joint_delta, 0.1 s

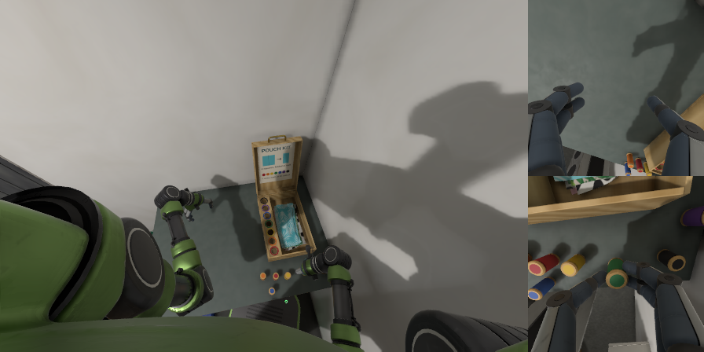R joints -2 -24 104 37 -95 68, 265 -147 85, 0 0 -100, 38 -93 0, 20, tips 0 -20 145, 12 17 146, -12 18 146. L joints 41 -4 101 40 -91 99, 405 406 167, 0 0 -100, 73 -68 0, 89, tips 0 53 146, 12 -53 147, -12 -52 147. Torso joints 820. Base. Camera 102 16 1016, 56 12 -82, 22 -98 0

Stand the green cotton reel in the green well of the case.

R469513561512460571486t500510497i500493498m500491497 L500500500500500500501t500500500i500500500m500500500 B500500500
